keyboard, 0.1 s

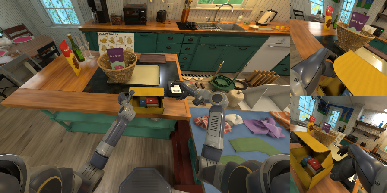R 189 476 442, -47 82 33, -33 -51 80, 73, tips 15 3 124, 24 91 125, 6 91 125, -10 40 67, -21 39 59. L -110 559 492, 37 58 72, 87 6 -50, 1, tips 15 -38 124, 23 -56 126, 7 -52 125, -10 -43 56, -22 -42 51. Base. Head 0 49. Camera 677, 0 76 65, 100 0 0

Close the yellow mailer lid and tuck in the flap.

R> a5 r5 w2 k1 q1 l2 x1 L> x1
